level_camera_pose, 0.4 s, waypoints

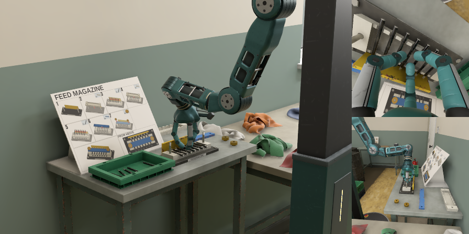R 38 662 2010, 0 100 0, -71 0 -70, 17, tips 0 -17 152, 14 8 152, -15 8 152. Base. Camera 707, 0 27 96, 100 0 0
R509666752500600500429500430017t500500500i500500500m500500500 B500500500

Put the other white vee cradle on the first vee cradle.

R509655752500600500429500430017
